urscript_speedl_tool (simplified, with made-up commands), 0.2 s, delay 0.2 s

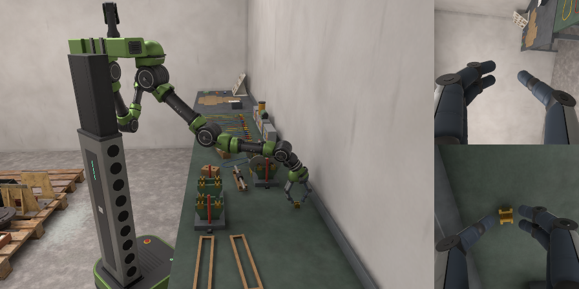R 343 697 1159, 0 99 -12, -100 0 -1, 33, tips 0 -26 145, 12 24 146, -12 24 146. L -451 339 2259, 31 2 95, -1 100 -2, 31, tips 0 24 145, 12 -24 146, -12 -23 146. Base. Camera 1600, -1 35 94, 100 2 0

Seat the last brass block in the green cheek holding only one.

right: speedl(in_tool([0.000, 0.000, 0.005, 0.00, 0.00, 0.00]), a=5)
right: rq_move(187)
right: set_thumb([0.000, 0.000, 0.000])
right: set_index([0.000, 0.000, 0.000])
right: set_middle([0.000, 0.000, 0.000])
left: speedl(in_tool([0.000, 0.000, 0.000, 0.00, 0.00, 0.00]), a=5)
left: rq_move(192)
left: set_thumb([0.000, 0.000, 0.000])
left: set_index([0.000, 0.000, 0.000])
left: set_middle([0.000, 0.000, 0.000])
set_base([0.000, 0.000, 0.00])
